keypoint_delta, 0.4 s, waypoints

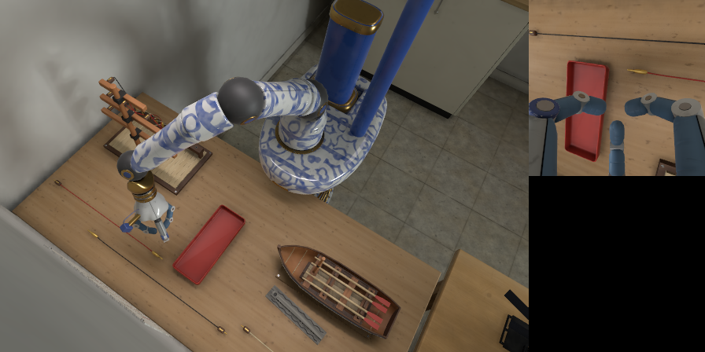R -238 1034 357, 14 93 -35, -50 37 78, 24, tips 0 -22 133, 16 9 133, -16 10 133. Base. Camera 1152, 5 88 47, 100 -6 0

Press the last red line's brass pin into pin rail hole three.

R466518488524499515520498500t500503501i501500500m500500500 B500500500
